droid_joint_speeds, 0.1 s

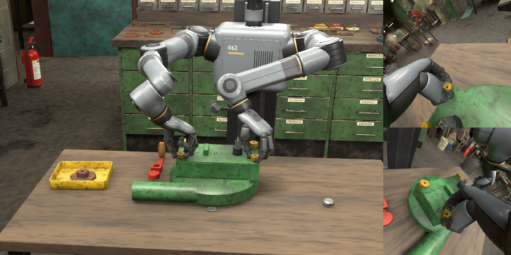R joints 81 40 -66 49 123 -96 -94, 643 -157 137, 1 0 -100, -52 85 0, 16, tips 17 31 122, 25 65 124, 6 62 124, -14 42 56. L joints 94 35 -91 90 76 -102 140, 615 66 138, 0 0 -100, -38 -93 0, 17, tips 17 -30 123, 25 -63 125, 6 -62 125, -14 -43 56. Torso joints 579. Base. Camera 1935 141 763, -91 -18 -38, -20 98 0

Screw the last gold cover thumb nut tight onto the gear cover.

[-0.18, 0.46, 0.01, 0.73, 0.03, 0.67, 0.87, 0.98, 0.000, 0.000, 0.000, 0.000, 0.000, 0.000, 0.000, 0.000, 0.000, 0.000, 0.000, 0.000, -0.02, 0.30, -0.09, 0.48, -0.42, 0.40, -0.59, 0.99, 0.000, 0.000, 0.000, 0.000, 0.000, 0.000, 0.000, 0.000, 0.000, 0.000, 0.000, 0.000, 0.000, 0.000, 0.000, 0.00]
